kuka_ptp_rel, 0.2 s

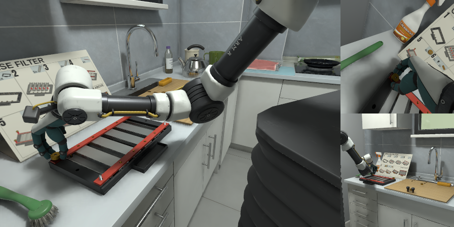R joints 11 31 94 7 -75 41, 481 -470 44, -1 0 -100, 78 -63 0, 27, tips 15 26 124, 24 68 126, 6 68 125, -10 41 63, -21 40 56. Torso joints 356. Base. Camera 359 48 359, -36 -83 -43, -92 40 -2

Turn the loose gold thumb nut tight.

PTP_REL {A1 -2.69, A2 7.87, A3 0.08, A4 19.66, A5 8.64, A6 -20.23}
GRIP(27.4)
SET_little({little_x -0.3, little_y -0.5, little_z 0.9})
